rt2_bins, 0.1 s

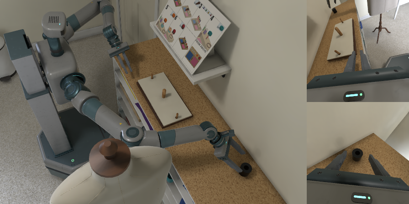R 663 -899 94, 52 -55 -65, -72 -69 0, 90. L 417 -108 89, 11 -77 -63, -98 2 -21, 18. Base. Camera -31 -1242 1357, 30 53 -79, 89 -45 3

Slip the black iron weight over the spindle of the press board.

0 128 128 128 128 128 128 77 128 128 128 128 128 128 219 128 128 128
